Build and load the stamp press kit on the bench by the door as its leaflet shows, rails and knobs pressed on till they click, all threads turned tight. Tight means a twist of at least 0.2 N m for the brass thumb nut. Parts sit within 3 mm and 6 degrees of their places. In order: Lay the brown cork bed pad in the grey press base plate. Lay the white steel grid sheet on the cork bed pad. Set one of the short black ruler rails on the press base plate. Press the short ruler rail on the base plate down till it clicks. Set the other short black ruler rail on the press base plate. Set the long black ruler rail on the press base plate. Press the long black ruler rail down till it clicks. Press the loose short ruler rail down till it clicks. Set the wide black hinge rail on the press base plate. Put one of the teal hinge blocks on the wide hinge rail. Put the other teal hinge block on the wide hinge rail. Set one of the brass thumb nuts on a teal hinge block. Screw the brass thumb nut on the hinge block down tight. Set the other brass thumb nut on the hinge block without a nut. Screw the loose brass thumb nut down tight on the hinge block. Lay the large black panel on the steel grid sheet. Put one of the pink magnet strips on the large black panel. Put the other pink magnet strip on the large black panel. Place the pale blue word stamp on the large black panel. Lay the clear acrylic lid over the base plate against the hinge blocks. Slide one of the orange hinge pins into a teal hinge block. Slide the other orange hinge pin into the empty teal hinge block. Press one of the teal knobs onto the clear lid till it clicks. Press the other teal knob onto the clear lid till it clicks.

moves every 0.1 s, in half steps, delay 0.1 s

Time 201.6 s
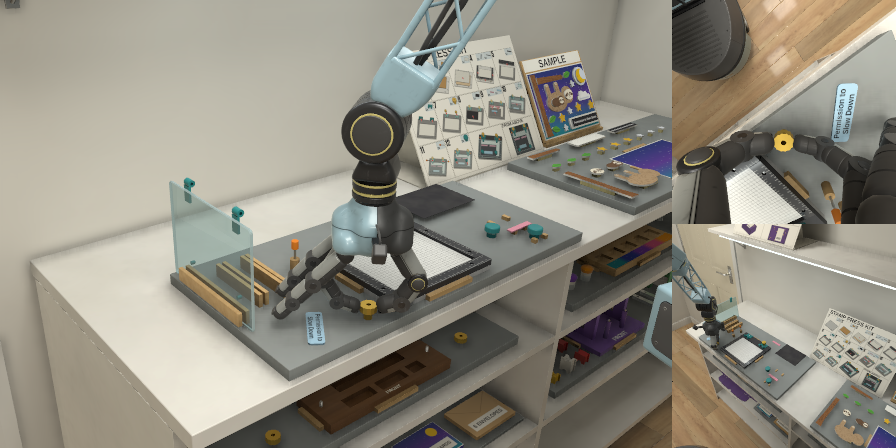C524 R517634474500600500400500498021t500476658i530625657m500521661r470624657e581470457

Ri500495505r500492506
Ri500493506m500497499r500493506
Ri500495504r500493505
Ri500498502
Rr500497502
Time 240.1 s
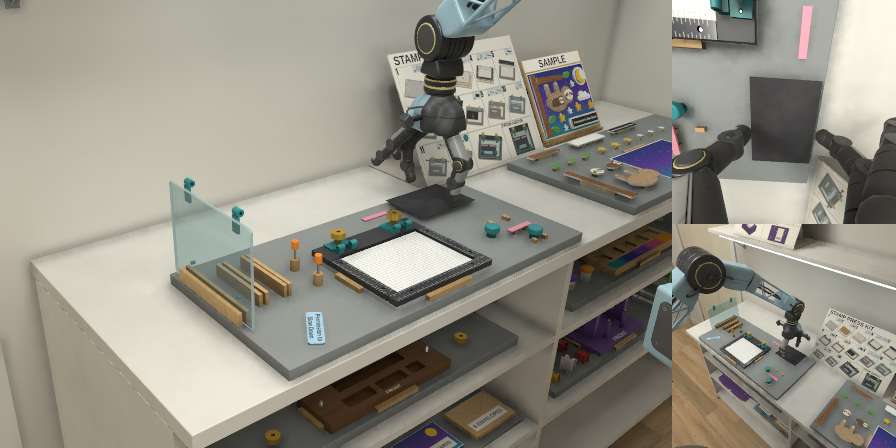C524 R551625580500600500433500574087t500444676i530625657m500554678r470624657e600489499

hold
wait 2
R500508500502502500500
R500516502
R498520502500502500500
R500518502500502500500
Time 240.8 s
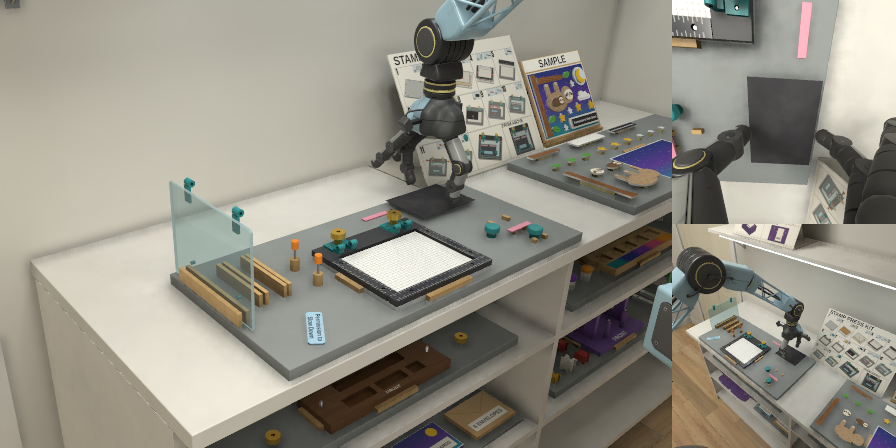C524 R551626580500600501434499575087t500444676i530625657m500554678r470624657e600490500

R500512500
hold
hold
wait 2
R502504500
R502508500
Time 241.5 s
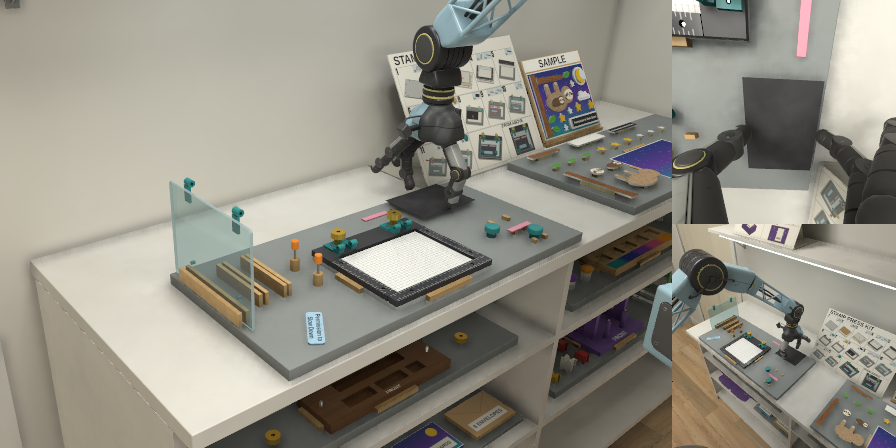C524 R550629580500600501434499575087t500444676i530625657m500554678r470624657e599491500

R500510500
R500510500
R500498500
hold
Rt500499500
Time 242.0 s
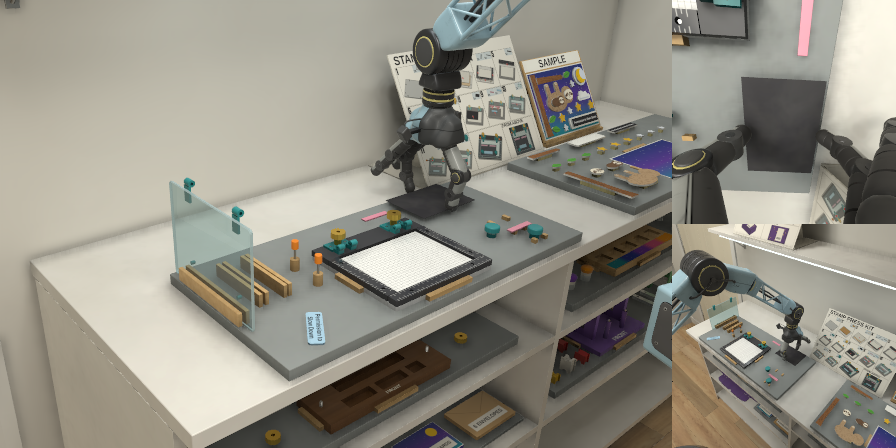C524 R551630580500600501434500575087t500444676i530625657m500554678r470624657e599492501

hold
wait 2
Rt500502500m500498500
Rt500505500m500495500
hold
Rt500505500m500495500
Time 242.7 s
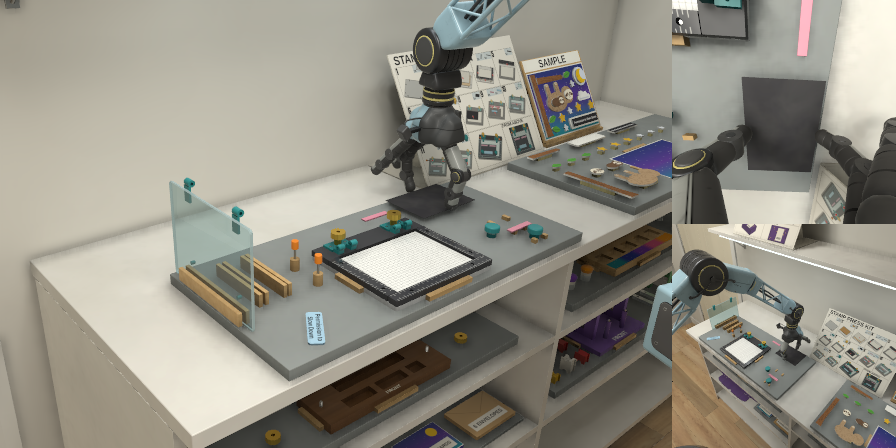C524 R551630580500600501434499575085t500444676i530625657m500553678r470624657e599492501

Rt500505500m500495500
Rt500505499m500495499
Rt500505497m500495497
Rt500505496m500495495
Rt500503500i500499501m500495500r500499501
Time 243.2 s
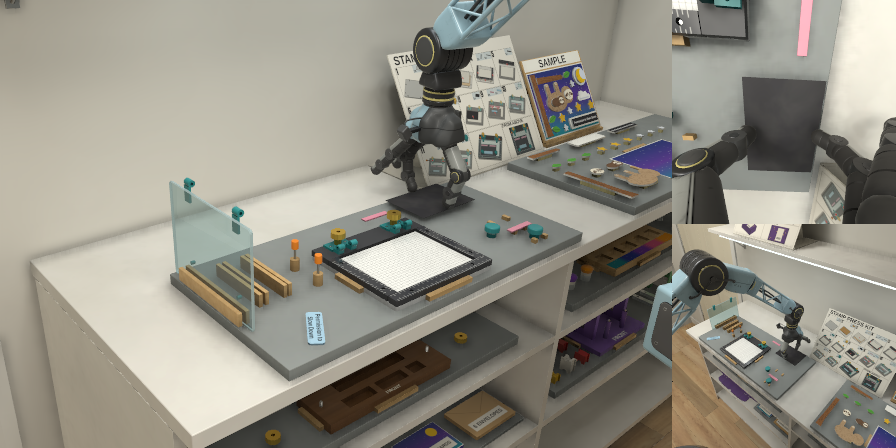C524 R551630580500600501434499575074t500451674i530625657m500548677r470624657e599492501

Ri500497503r500497503
Rt500504502i500496504m500494502r500496504
Ri500495504r500495504
Ri500496503r500493505
Rr500493506
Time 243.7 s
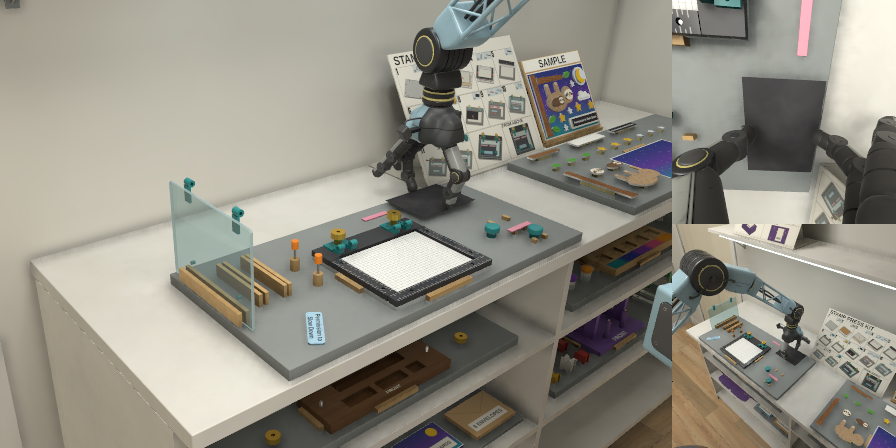C524 R551630580500600501434499575074t500451675i530620661m500548677r470621660e599492501

hold
hold
R500498500
R500494500i500504497r500501499
R500482498
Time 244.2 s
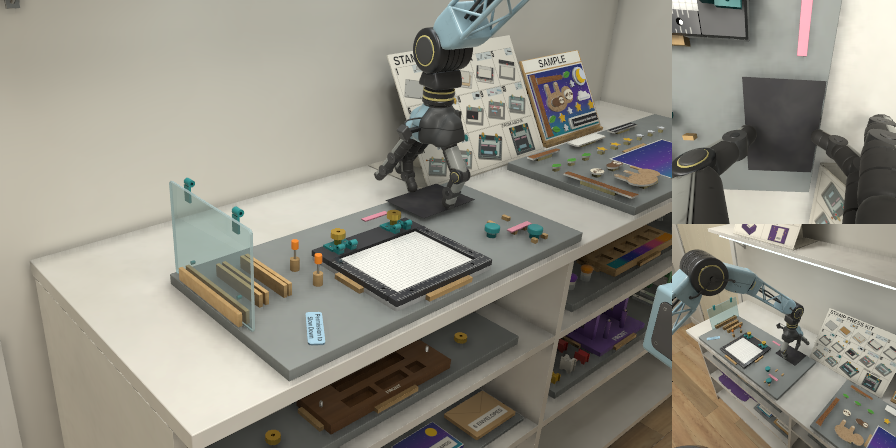C524 R551630580500600501434499575074t500451675i530614666m500548677r470614666e599492501

R501466494500496502500
R507454477500484502500r500499500
R514450456500470502500
R519458427500452500500r500498501
R526474404500436500500
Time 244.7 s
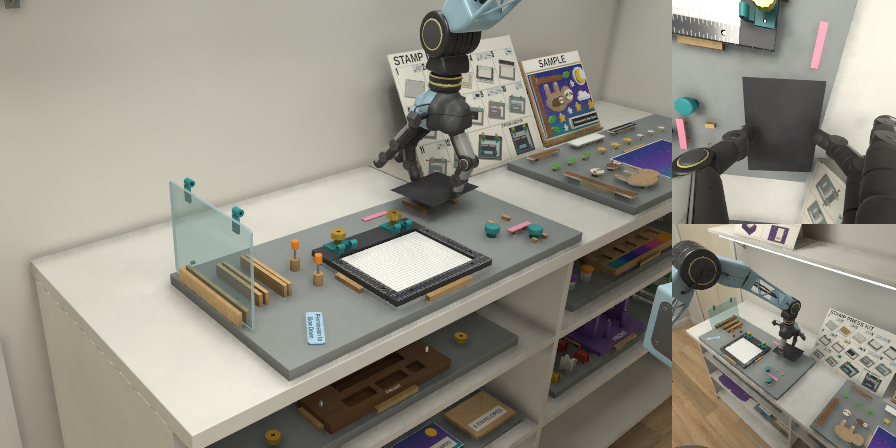C524 R552621574498600501424498565074t500451675i530618663m500548677r470614665e603484497

R530488387500424500500
R531494383498418502500
R523496384498414502500
R516498391498410502500
R507500396498408502500
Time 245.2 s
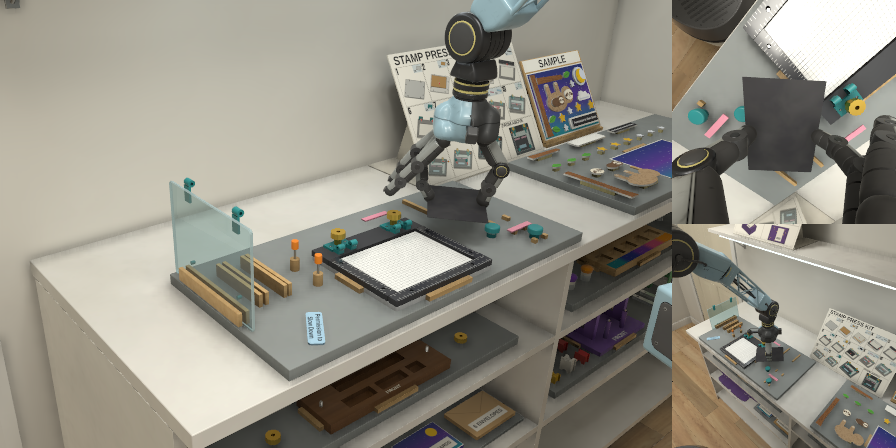C524 R559618547497600501400497503073t500451675i530618663m500548677r470613666e615469487

R500500403498406500500
R493500412498406500500
R487500419496404501500
R482500426496404502500
R475500433496404502500
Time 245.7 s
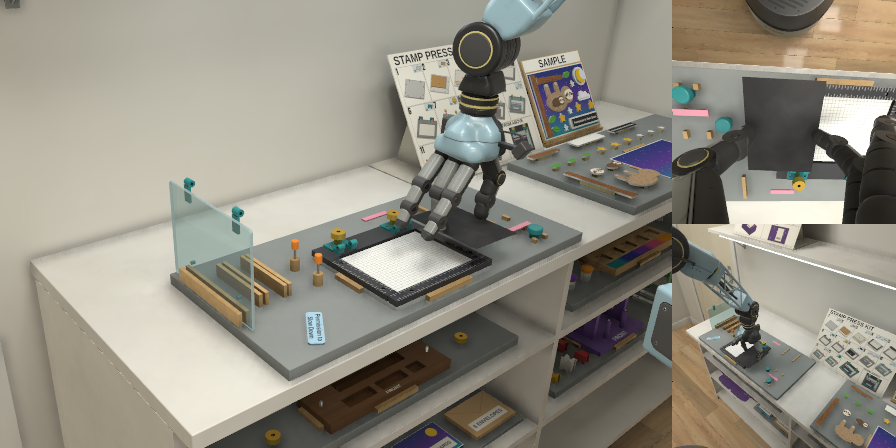C524 R558618524497600498431496428074t500451675i530618663m500548677r470613666e624463484

R466500440496406501500
R459500449496406501500
R450500460496406501500
R442500469498406500500
R437504478498410500500
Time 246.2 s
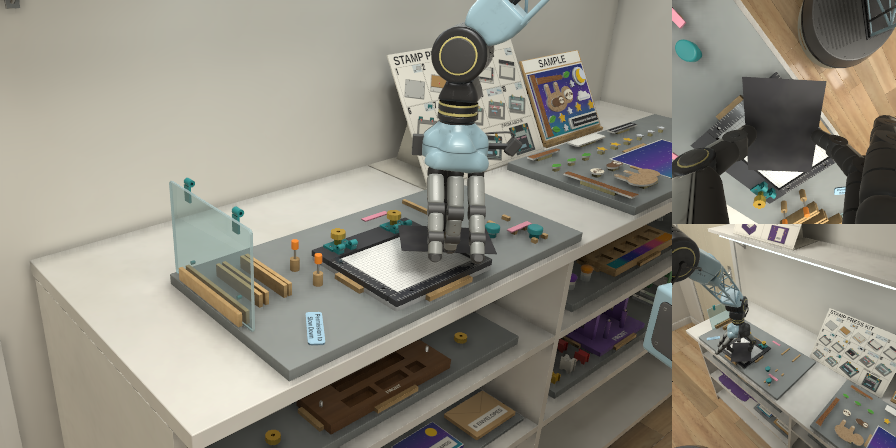C524 R548618511500600494507494400073t500451675i530618663m500548677r470613666e626466489

R435510484498416500500
R448516491498432500500
R461522493498448500500
R477522495498470500500
R490518497500486500500
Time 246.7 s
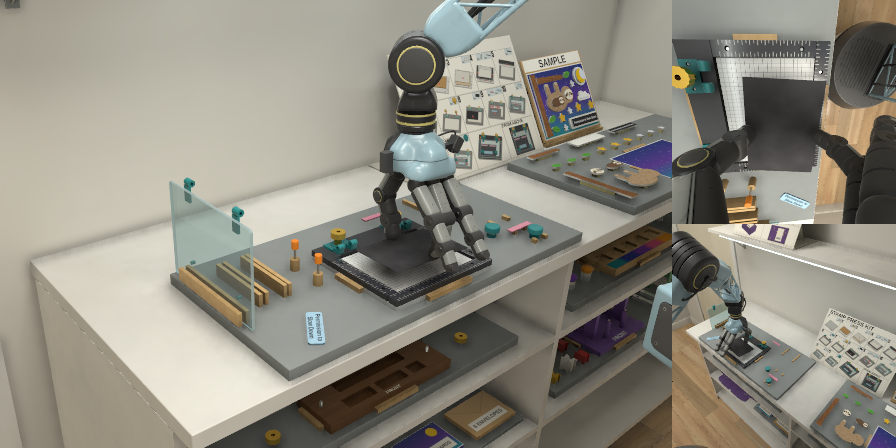C524 R536621508504600494560493421074t500451675i530618663m500548678r470613666e619477498

R498512500
hold
hold
hold
hold
R500504500
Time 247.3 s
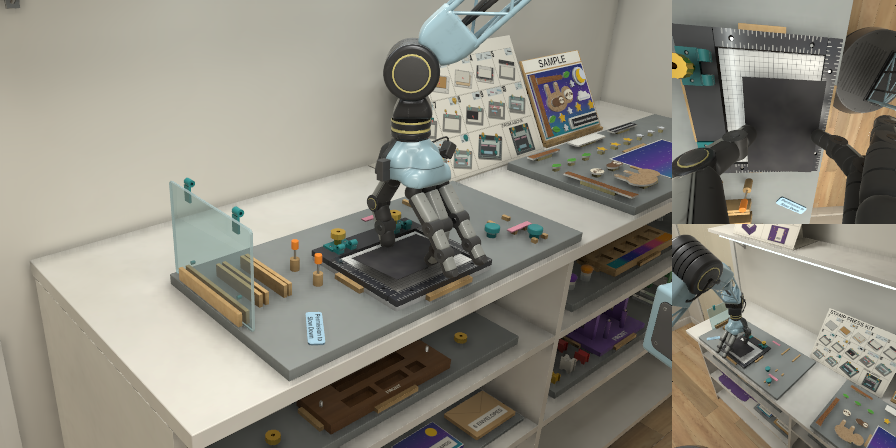C524 R534624508505600495565493424073t500451675i530618663m500548678r470613666e618479500

R502508502
R502512502
R502510504
R500506502
hold
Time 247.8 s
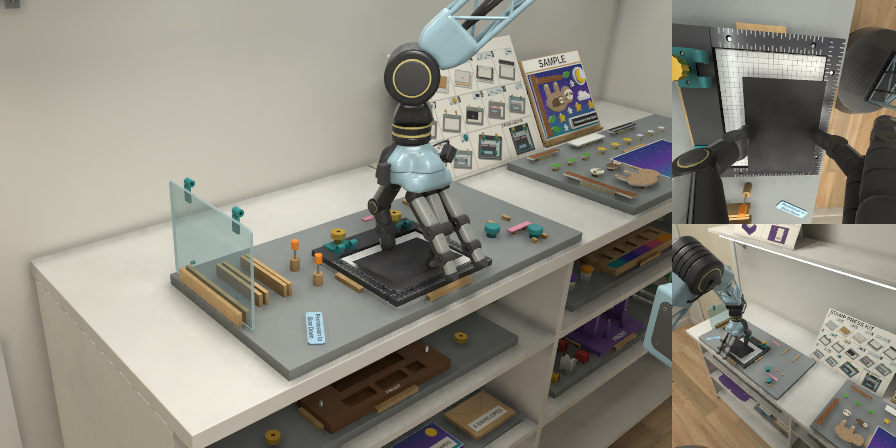C524 R535626508505600495565493424074t500451675i530618663m500548678r470613666e617480500

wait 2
R500500500
R500502500
R500504500
R500508500
R500510500
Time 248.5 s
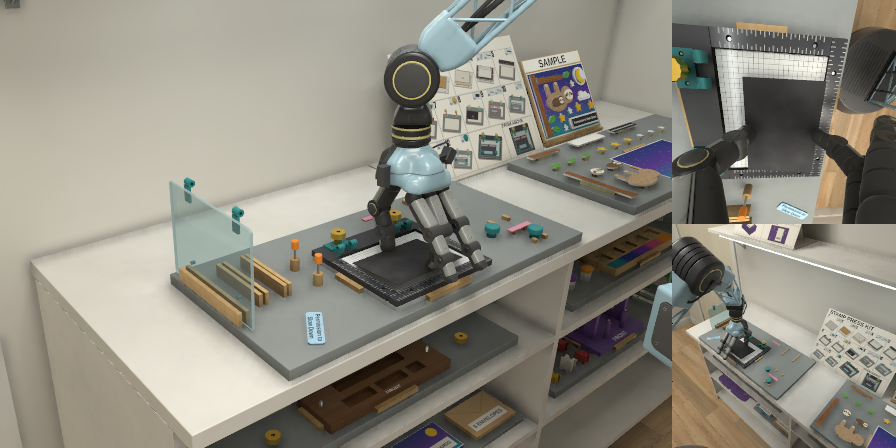C524 R535626508505600495565493424074t500451675i530618663m500548678r470613666e617481501

R500510500
R500506500
R500500500
R500502500
hold
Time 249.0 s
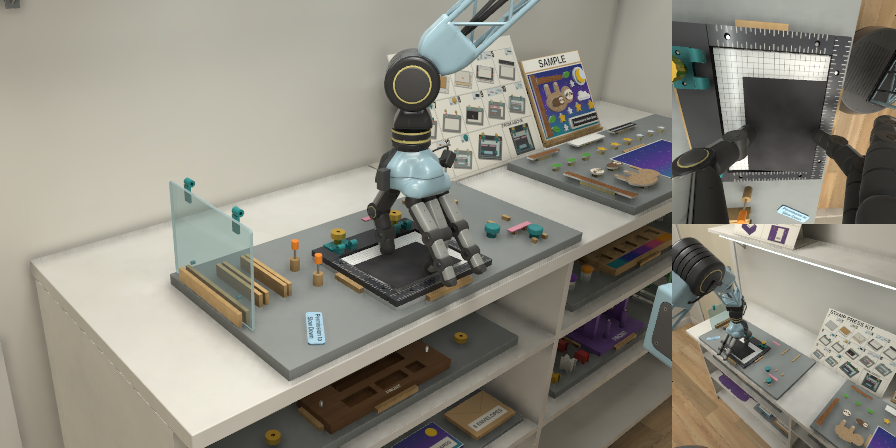C524 R534628508504600495565493424074t500451675i530618663m500548678r470613666e616481501

hold
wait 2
R502504500
hold
hold
R500500500500500500500
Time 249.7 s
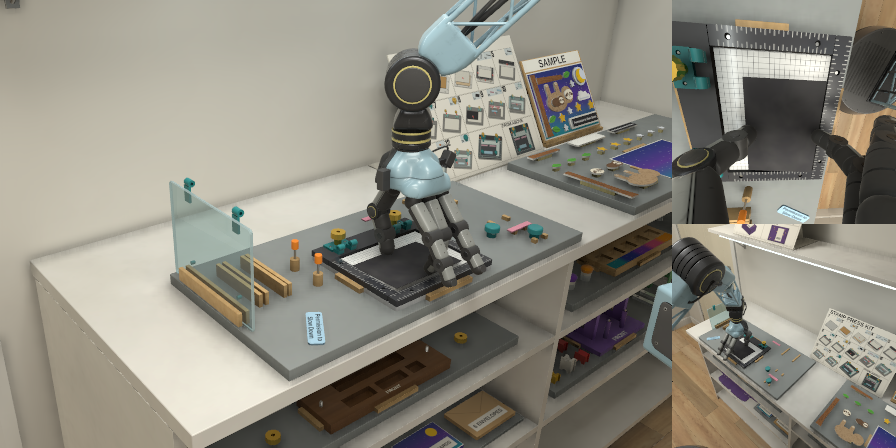C524 R534628508504600495565494424074t500451675i530618663m500548678r470613666e616481501

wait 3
Rt500502500m500497500
Rt500501500m500499500
Rt500499500m500501500
hold
Rt500498500m500502500
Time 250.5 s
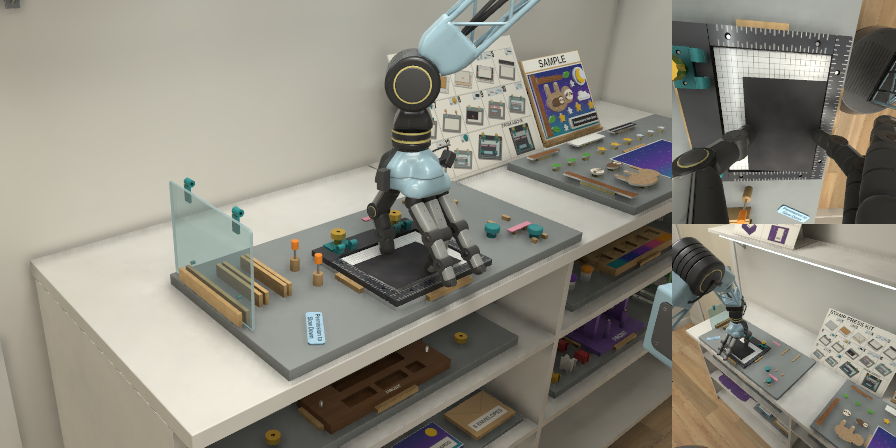C524 R534628508504600495565494424074t500451675i530618663m500548678r470613666e616481501

Rt500497500
Rt500494500m500505500
Rt500494500m500504500
Rt500494501
Rt500495501
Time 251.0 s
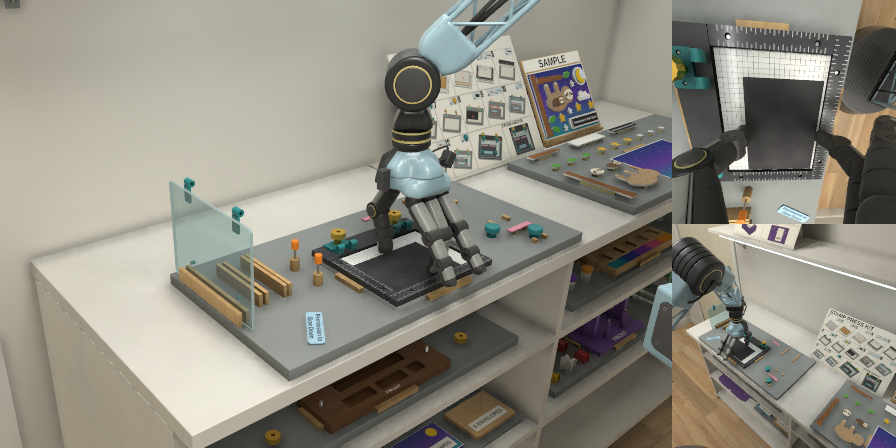C524 R534628508504600495565494424083t500447675i530618663m500552678r470613666e616481501

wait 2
Rt500499500
hold
R502502500
R506500497t500501500
R511500493
R511500491
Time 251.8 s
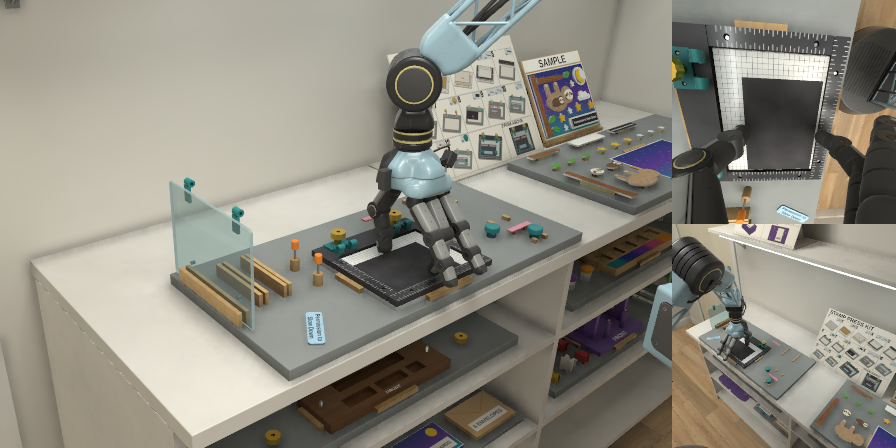C524 R535628508504600495565494424086t500443676i530618663m500553678r470613666e617481500

R507500493t500502500
Ri500501499r500502499
R500500500t500502500i500503497m500500501r500505496
R497500504
R491500509t500502500i500504497m500499500
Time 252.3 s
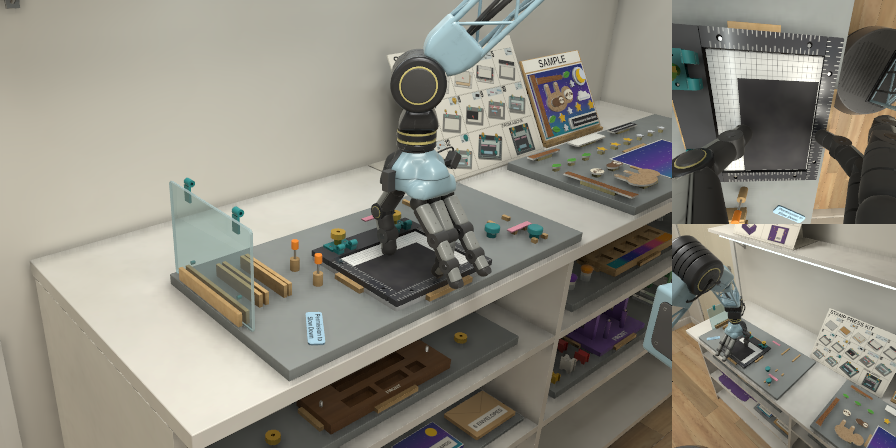C524 R536628507504600495565494424085t500445676i530617664m500553678r470616664e617480500

R489500511
R491498509
R497492506
R498490502i500503497r500502499
Ri500504496r500504497
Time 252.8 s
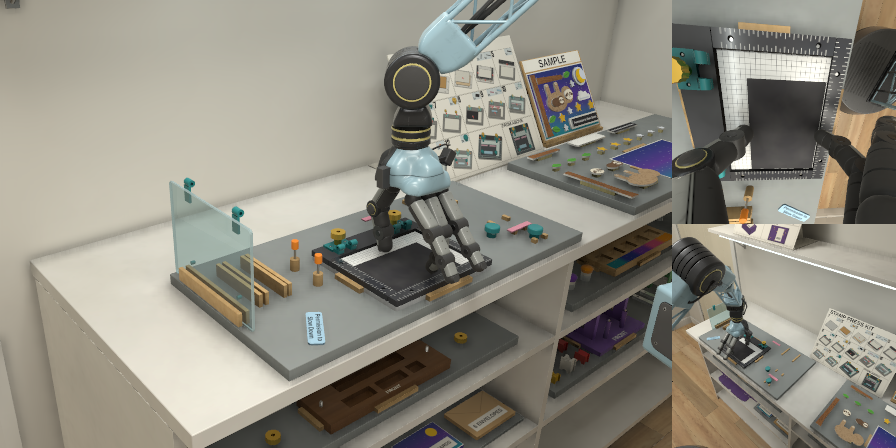C524 R534627509504600495565494424082t500446676i530619662m500552678r470618662e617481501

Ri500505496r500505497
Rr500504497
Ri500504497
Rt500501500i500504496m500499500r500501499
R500494500t500504500m500495500
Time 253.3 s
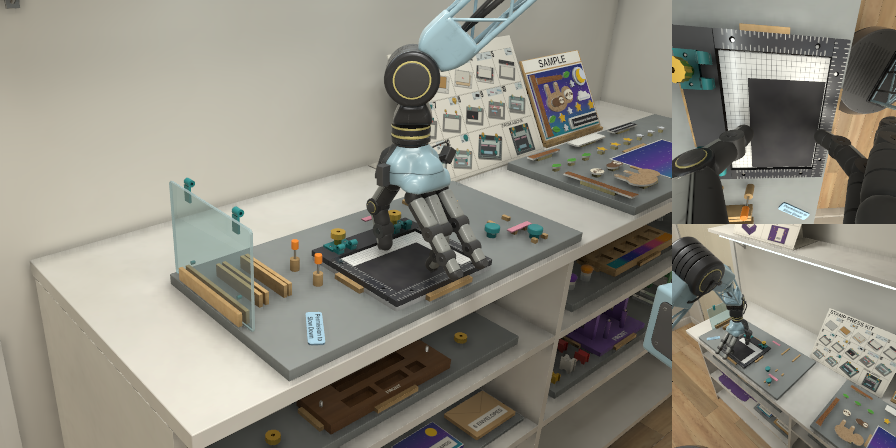C524 R534626509504600495565494424082t500446676i530622660m500552678r470625657e617481501

R502484500t500508495m500492496
R505472507t500511490m500489491
R512462519500502502500t500512486m500489487
R526460543503506506500t500511485m500490486
R539464566503510508500t500510489m500490490
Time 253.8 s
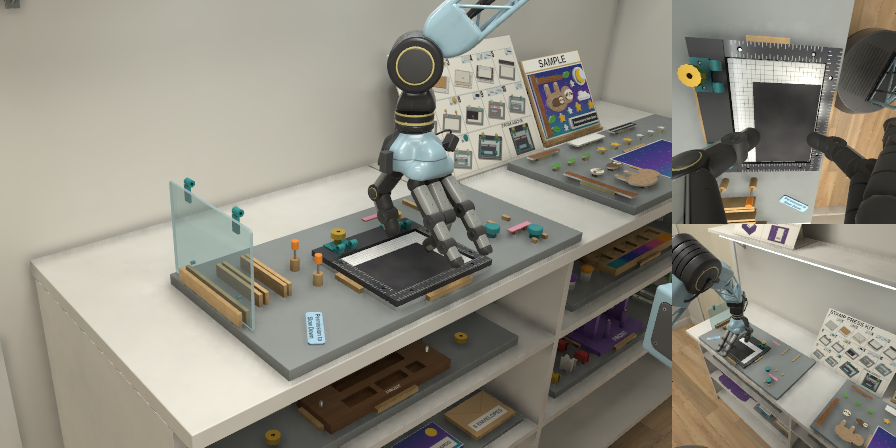C524 R536620511503600495564494424056t500459666i530624657m500538667r470621660e620478499

R551476586504512512500t500507494m500490495
R560490601506514513500m500490499
R567498610506516513500t500502500m500495500
R567500612508518513500t500503501m500495500
R565500613508518513500t500505502
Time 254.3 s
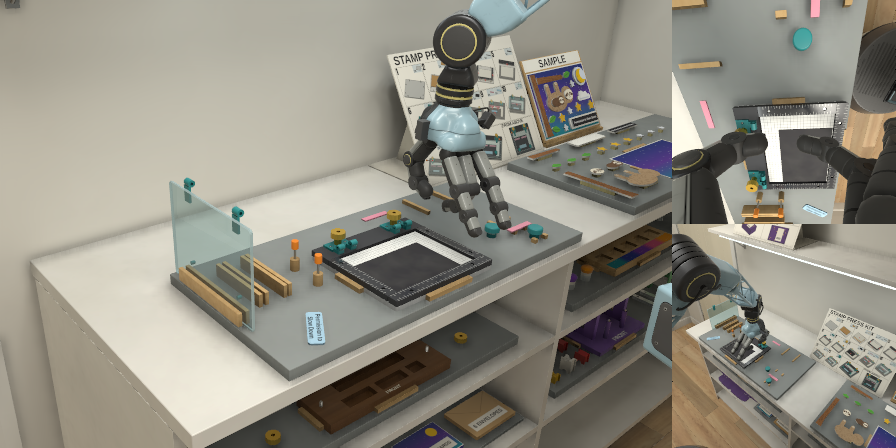C524 R548616532494600499557503418034t500468656i530624657m500526660r470621660e636475501

R567500612510516513500t500502501m500499499
R567500612510516513500t500502500i500497503m500498499r500501499
R567502612510516513500t500501500i500501500m500499500r500503497
R563504609510516513500t500499500
R560506605509516511500t500501500i500497502m500498500r500502498
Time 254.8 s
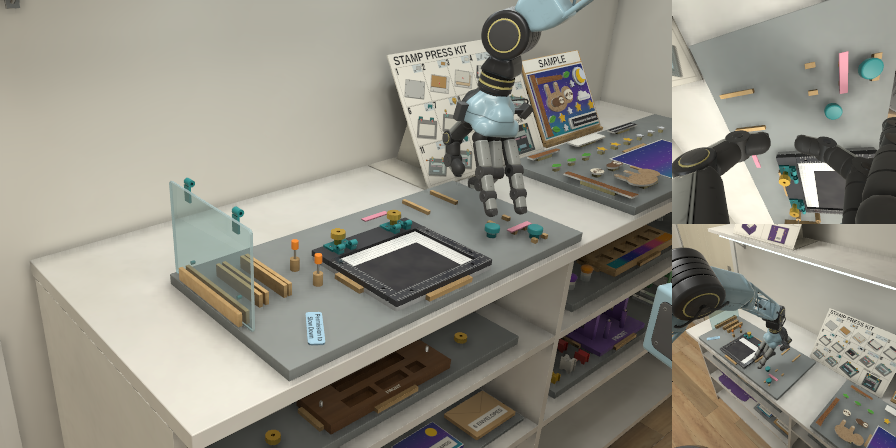C524 R566616563483598509542515410028t500472658i530624657m500523660r470621661e652477505

R552514588507514509500t500502500i500499500m500501500r500504496
R541522569507510507500i500501499m500498499r500504497
R526526543505506505500t500503500i500503497m500501500r500505496
R513524523504504503500i500503497r500505496
R503516508i500505496r500502498
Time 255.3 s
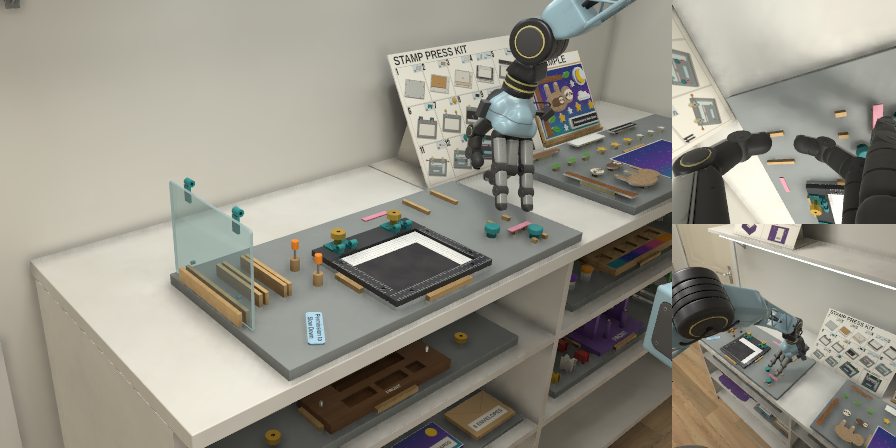C524 R576620581477596515533522408025t500473658i530620661m500522660r470623659e661484510

Ri500503497
Ri500503497
Ri500505496
Ri500505496
Ri500505496
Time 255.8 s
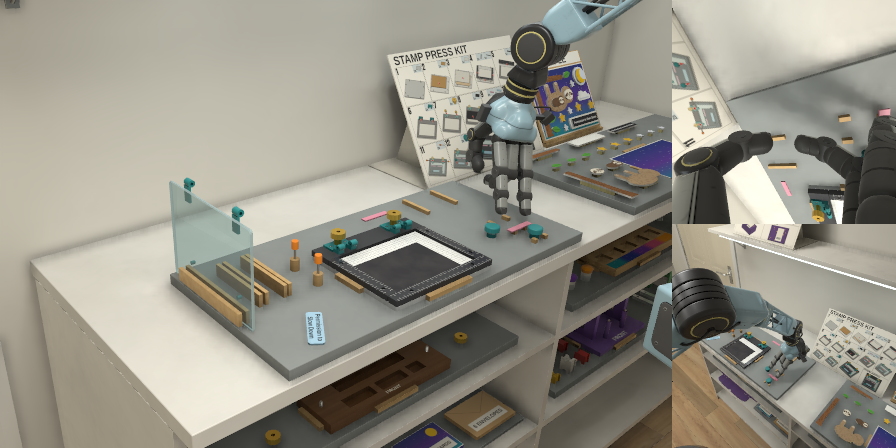C524 R576622582477596516532523408025t500474658i530619662m500523660r470624657e661485511

Ri500505496
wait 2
R502514500
R502528502498502498500
R502530500
R500520502
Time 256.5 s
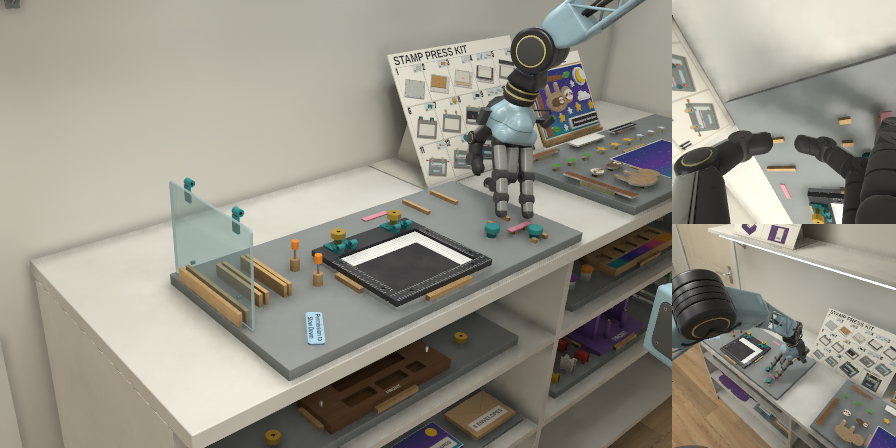C524 R577625582477596516531523408025t500474658i530623659m500523660r470625657e660486512

R501508510
R500504518i500502498
R500500518i500502498
R499494508i500503497
R500484502
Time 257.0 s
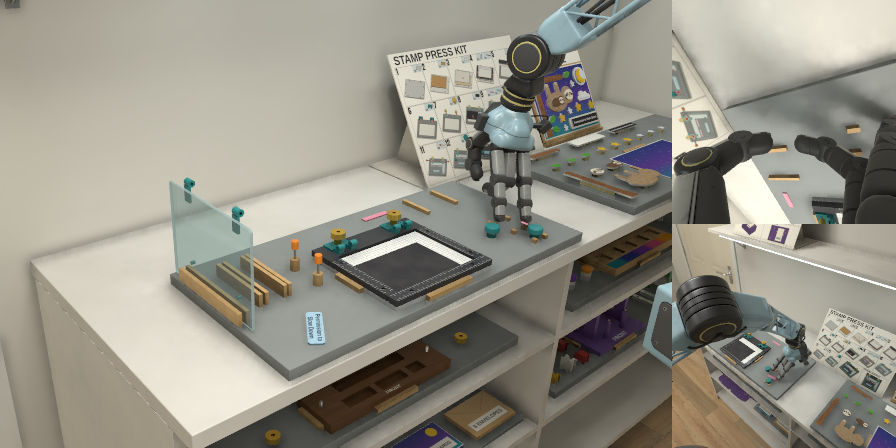C524 R577627585478596515531522407025t500474658i530623659m500523660r470625657e660489514

R500478500i500503497
R500482500
hold
hold
hold
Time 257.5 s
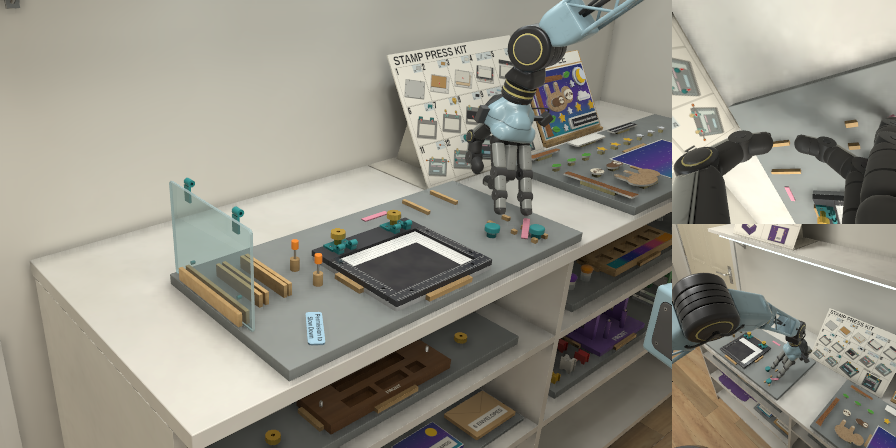C524 R577624585478596516531522408025t500474658i530623659m500523660r470625657e660487513

hold
R504494499500506500500t500502500i500502498m500499500
R508490499500514500500t500505500m500495500
R516486498502534500500
R522488497500552500500t500504500m500495500
R528490496500568500500t500504500
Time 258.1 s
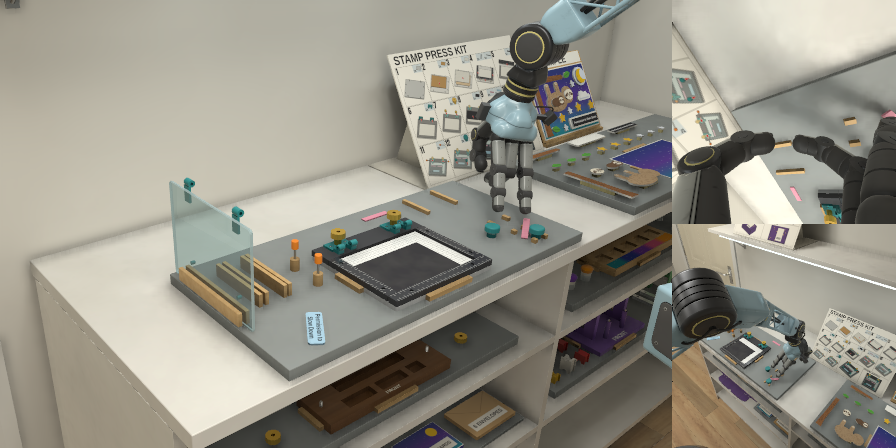C524 R578622585479596518521522405019t500478658i530622660m500520660r470625657e658484510

R534494496500578498500t500500499i500502498m500498499r500498502
R536498495500584498500t500500499i500503497m500499501r500500499
R534500498502588498500m500499500r500500499
R536504497500584498500t500501500i500502499m500498500r500498502
R530508498500574498500t500500501i500504497m500499500r500501499
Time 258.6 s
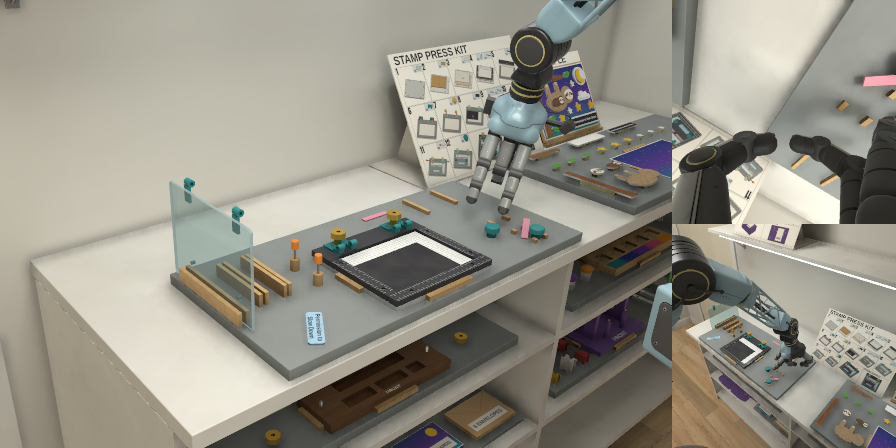C524 R587621584494596527457522412014t500480657i530621660m500517660r470623658e639473500

R524512499500556498500t500501500i500502498m500498499r500498502
R514514500502534498500t500501500i500502498m500501500r500500499
R508512499500516498500i500501499
R504506499500506498500i500504496r500503497
Rt500501500i500504496
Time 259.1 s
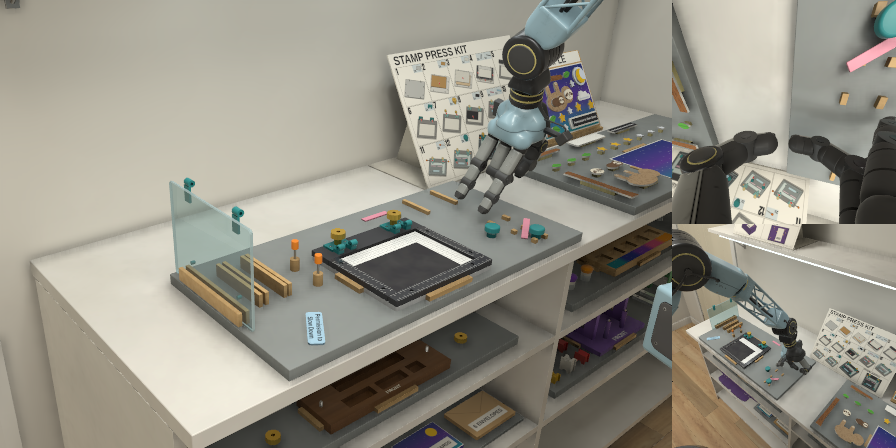C524 R592624584506596527425522438012t500480658i530621660m500516660r470619662e626473497

Rr500503497
Ri500504496r500507494
Ri500503497
hold
hold
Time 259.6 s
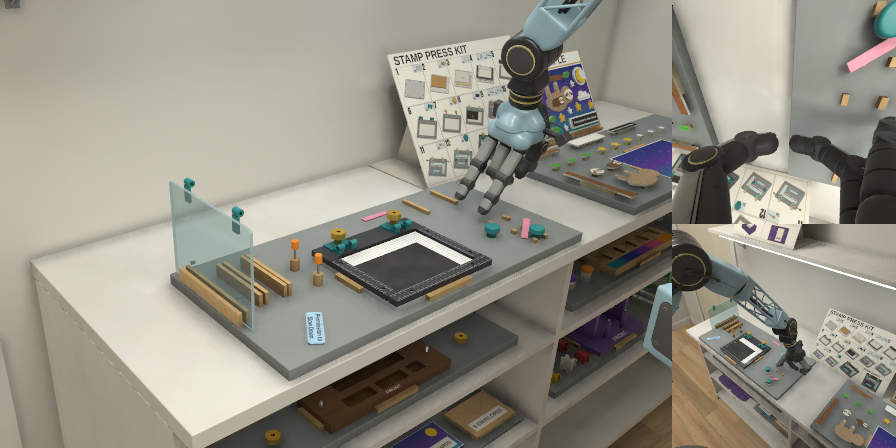C524 R592624584507596527424522439012t500481658i530622660m500517660r470619662e626473497

R498514500
R498526500i500503497
R498530500
R498520502
R496510502i500503497
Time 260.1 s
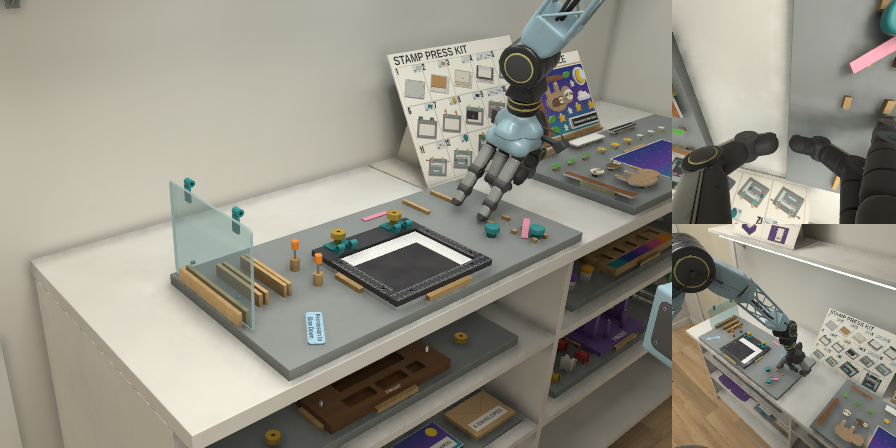C524 R592628584507596527424522439012t500481658i530620661m500517660r470625657e624475498

R493504507i500501499
R487502512
R482500514i500502498
R485498512
R493494507i500503497
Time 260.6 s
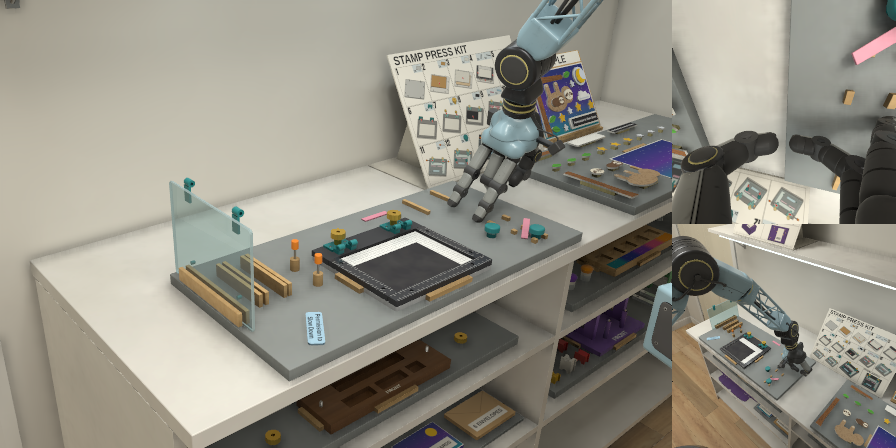C524 R589629586506596526424522438012t500481658i530620661m500517660r470625657e624477500

R500486502i500506494
R502480500
R500484500i500506494
Ri500505495
R500500500
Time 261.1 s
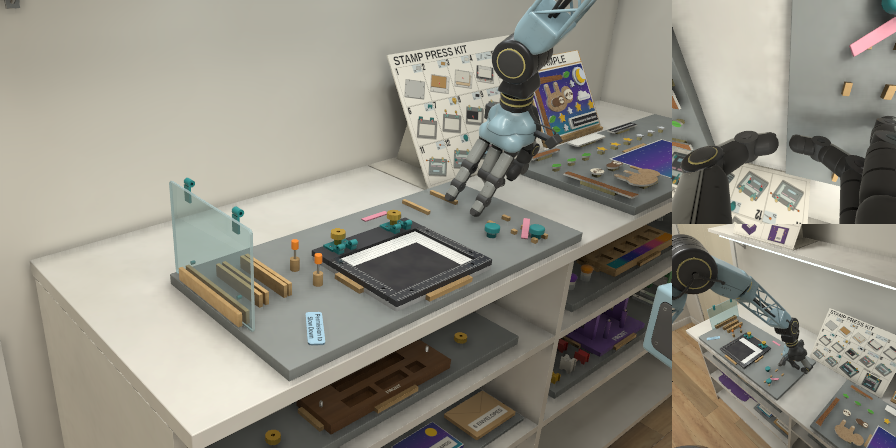C524 R589626587507596527424522439012t500481658i530620661m500517660r470625657e624476499

hold
Ri500505496
hold
hold
R493500491496510502500i500504496
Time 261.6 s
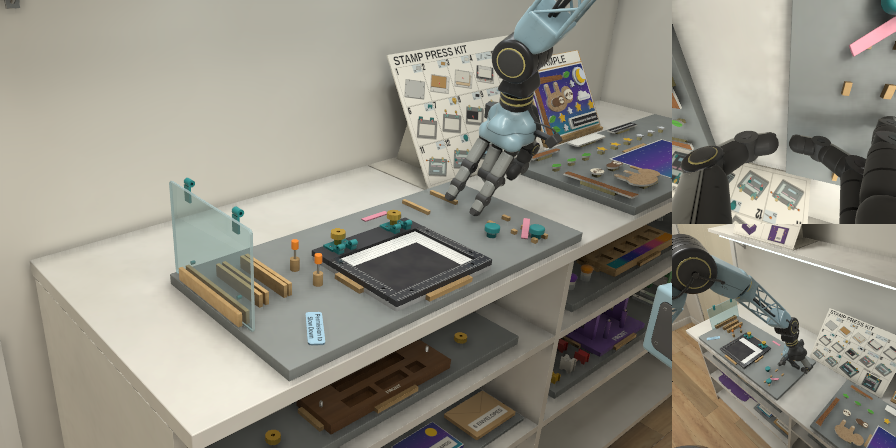C524 R589626587507596527424522439012t500481658i530621660m500517660r470625657e624476499

R483500480493522505500
R467500462485542510500
R455500445480560515500i500504496
R443506431477576521500
R438512423477582523500
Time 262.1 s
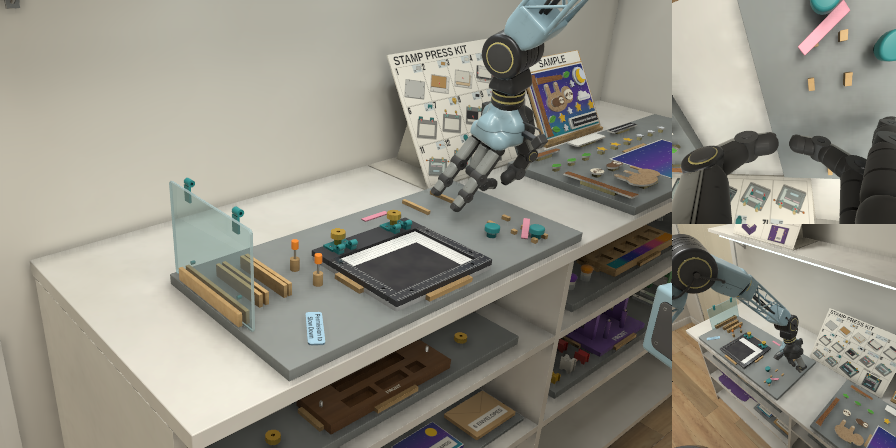C524 R584626581506598519413515454012t500481658i530622660m500517660r470625657e622476499

R445518431481574523500
R457520445484560520500
R473518465490538515500i500504496
R488514481495520509500
R495508493i500503497
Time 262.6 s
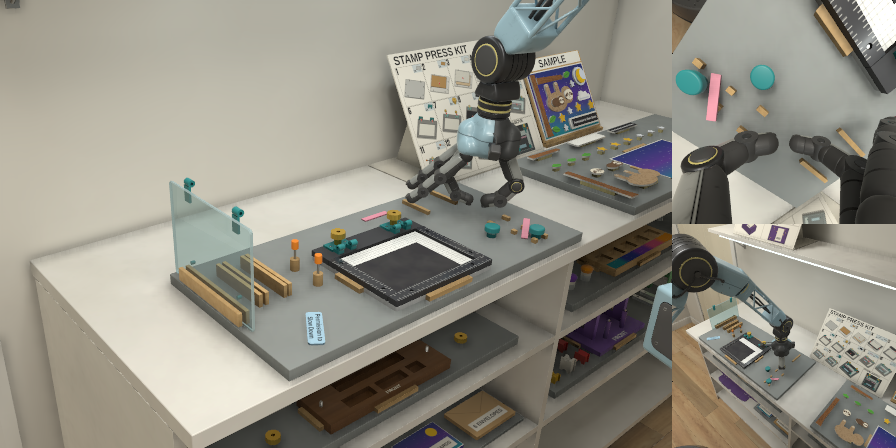C524 R571630564493600502401493514012t500481658i530622659m500517660r470625657e621477498

hold
hold
Ri500503497
hold
hold
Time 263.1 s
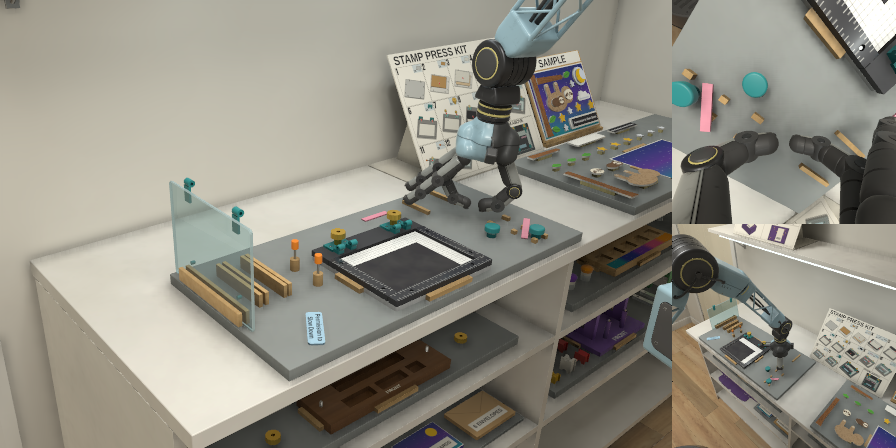C524 R570631563492600502402492517012t500481658i530621660m500517660r470625657e621477499

R507496505500508500500
R515492510500518500500i500503497
R533490518500538500500
R548492526500556500500
R561496536500574500500i500503497
R568500542500582500500
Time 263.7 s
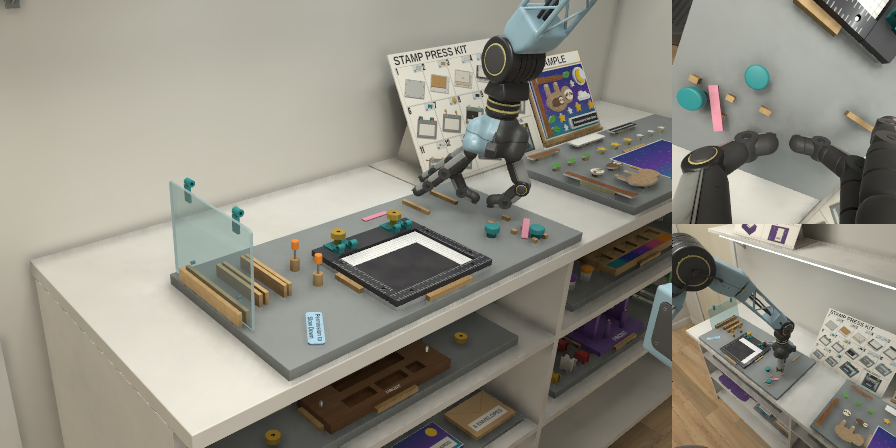C524 R576630567492600503408492539012t500481658i530620661m500517660r470625657e621476497

R561504538500576500500i500503497
R550506530500560500500i500503497
R531508518500538500500i500506494
R517508510502520498500
hold
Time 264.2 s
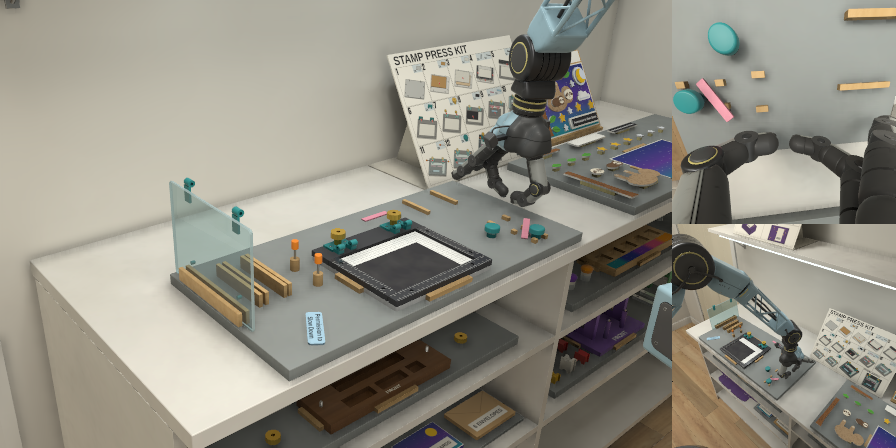C524 R589631575494600507444492583012t500481658i530618663m500517660r470625657e619476497

hold
R500500500500500500500
hold
hold
hold
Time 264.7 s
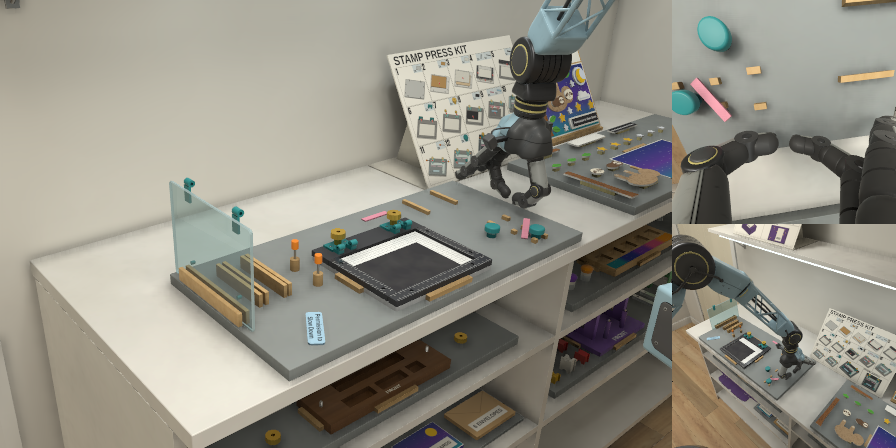C524 R590631576496600507447492584012t500481658i530619662m500517660r470625657e618477497

R508496497500506500500
R518492496500518500500
R535488489500538500500
R552490483500556500500
R570494479500574500500
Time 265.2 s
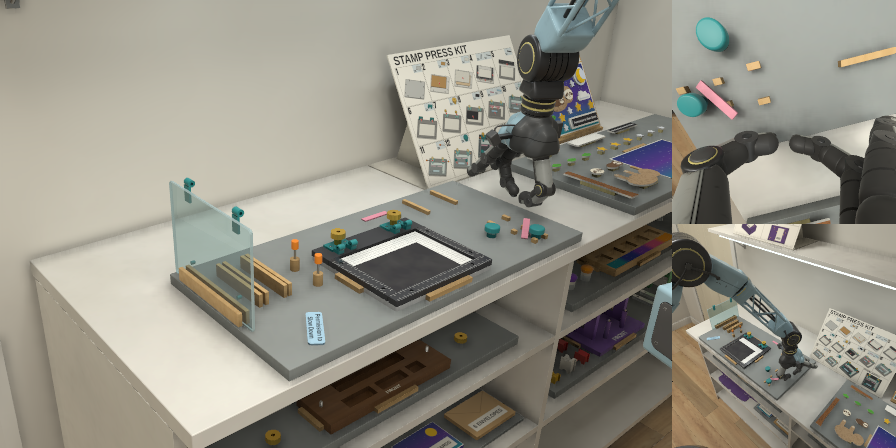C524 R595630574497600508463492592012t500481658i530619662m500517660r470625657e618475495

R582498477500584500500
R574504478500576500500
R558508482500560498500
R535508489500538498500i500503497
R519508493498520498500
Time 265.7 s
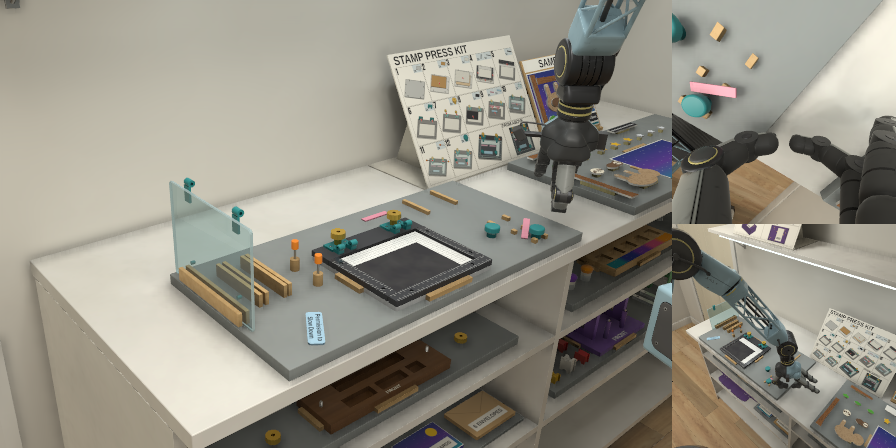C524 R611630569501600508523492597012t500481658i530619662m500517660r470625657e615472491

Ri500503497
R502502500500502500500i500503497
R500500500
Ri500505496
hold
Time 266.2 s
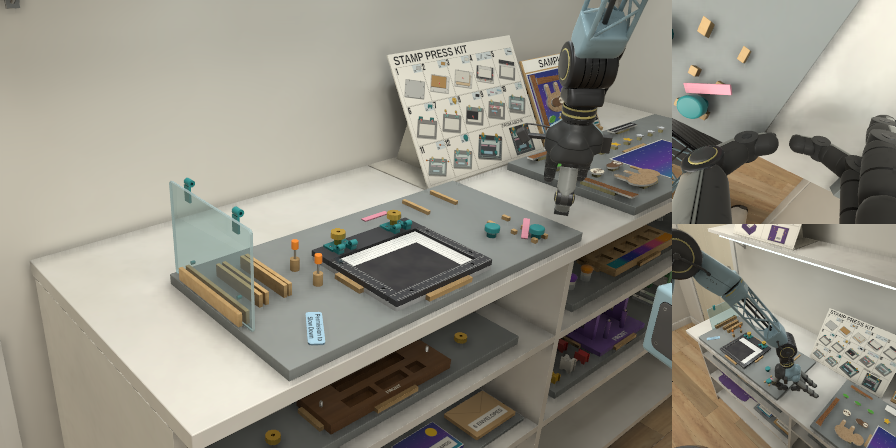C524 R613631569502600508528492596012t500481658i530616665m500517660r470625657e614472491

hold
Ri500505496
Ri500504496
hold
R502498498500504500500i500504496
R503494492500510500500i500503497
R509492479500526500500
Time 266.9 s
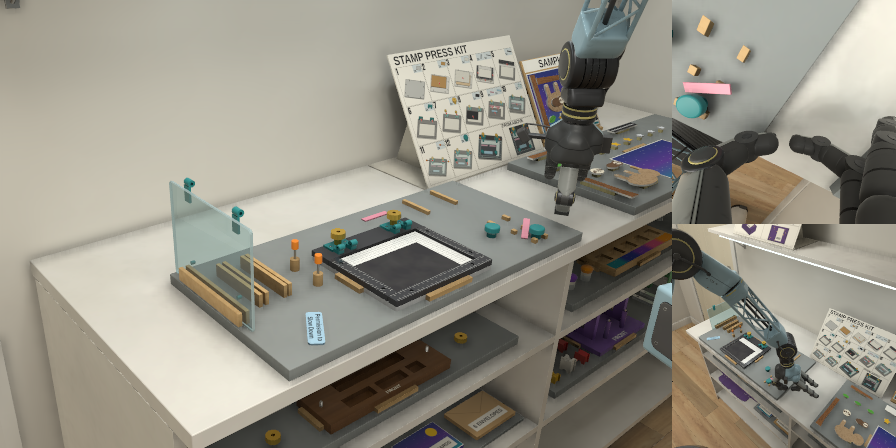C524 R613631569502600508528492596012t500481658i530621661m500517660r470625657e614472491

R517490463500546500500
R523492447500566498500i500503497
R528496436500580498500
R528502436500580498500i500503497
R527506446498570500500i500503497e462500475
